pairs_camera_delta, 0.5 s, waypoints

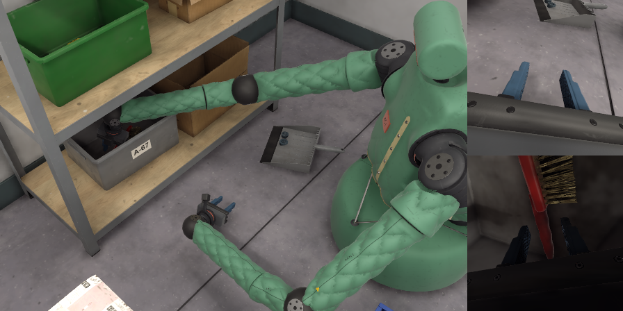R -484 -20 1942, -21 63 75, 93 37 -5, 48. L -28 181 1875, 52 -34 78, 84 38 -39, 48. Camera 1548, -2 -69 -73

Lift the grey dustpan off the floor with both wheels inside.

R: position x=+3 y=-107 z=-124 rotation rx=+10.3 ry=-22.9 rz=+22.7 | L: position x=+0 y=+0 z=+0
